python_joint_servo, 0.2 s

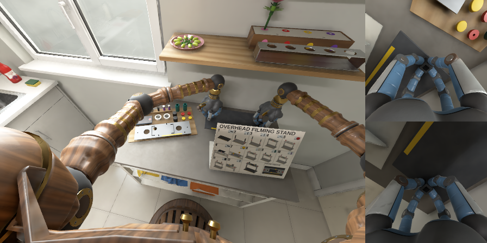R joints 54 73 -92 82 73 -85 28, 755 -393 82, 0 1 -100, 100 2 0, 19, tips 0 -20 177, 20 0 177, 0 19 177, -19 0 177. L joints 13 66 -80 74 64 -92 -31, 751 -43 83, 0 0 -100, -2 100 0, 19, tips 0 20 177, 21 0 178, 0 -19 177, -18 0 176. Torso joints 431. Base. Camera 117 11 808, 59 13 -79, 21 -98 0
right.servo_j([0.935, 1.272, -1.609, 1.434, 1.279, -1.481, 0.494])
right.gripper.move(0.019)
right.move_thumb(0.000, -0.020, 0.177)
right.move_index(0.020, 0.000, 0.177)
right.move_middle(0.000, 0.019, 0.177)
right.move_ring(-0.019, 0.000, 0.177)
left.servo_j([0.223, 1.155, -1.398, 1.284, 1.118, -1.601, -0.538])
left.gripper.move(0.019)
left.move_thumb(0.000, 0.020, 0.177)
left.move_index(0.021, 0.000, 0.178)
left.move_middle(0.000, -0.019, 0.177)
left.move_ring(-0.018, 0.000, 0.176)
torso.move(0.431)
base.move(0.000, 0.000, 0.000)

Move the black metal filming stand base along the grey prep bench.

right.servo_j([0.936, 1.277, -1.605, 1.442, 1.282, -1.489, 0.500])
right.gripper.move(0.004)
right.move_thumb(0.000, 0.006, 0.160)
right.move_index(-0.018, 0.000, 0.150)
right.move_middle(0.000, -0.018, 0.150)
right.move_ring(0.017, 0.000, 0.150)
left.servo_j([0.230, 1.157, -1.396, 1.299, 1.119, -1.608, -0.531])
left.gripper.move(0.004)
left.move_thumb(0.000, -0.005, 0.160)
left.move_index(-0.016, 0.000, 0.150)
left.move_middle(0.000, 0.016, 0.151)
left.move_ring(0.016, 0.000, 0.151)
torso.move(0.432)
